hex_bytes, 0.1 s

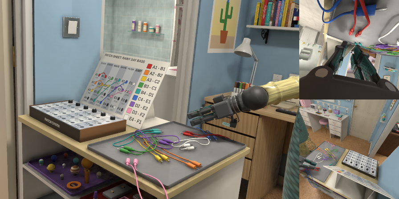R 198 320 1112, -81 48 34, -39 -1 -92, 22. Base. Camera 1217, 2 23 97, 100 -8 0

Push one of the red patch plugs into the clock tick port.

8387F081781D7FE811CD4800800800
